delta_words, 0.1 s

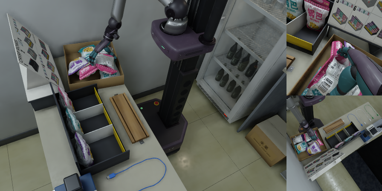R -165 928 1008, 18 96 -23, -92 8 -38, 96, tips 15 -26 115, 21 120 115, 4 121 116, -13 121 113, -28 116 93. Base. Camera 1896, 6 77 63, 100 -8 0

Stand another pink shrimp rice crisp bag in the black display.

R right 0 tipaway 0t500500500m500499500r500500499l500501500
